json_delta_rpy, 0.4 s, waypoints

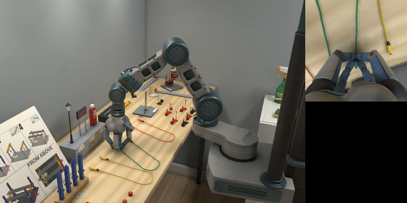R 577 21 18, 3 -2 -100, 99 16 3, 13, tips 0 -14 157, 14 0 157, 0 18 158, -18 0 158. Base. Camera 145 1154 780, 22 -89 -41, -97 -25 2

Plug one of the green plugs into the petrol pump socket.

{"arm": {"position": {"x": -0.2, "y": 0.2, "z": -1.1}, "grip": 0.00, "thumb": {"thumb_x": 0.0, "thumb_y": 8.1, "thumb_z": 0.1}, "index": {"index_x": -7.0, "index_y": 0.0, "index_z": 0.1}, "middle": {"middle_x": 0.0, "middle_y": 0.6, "middle_z": -1.1}, "ring": {"ring_x": -0.5, "ring_y": 0.0, "ring_z": -1.0}}}
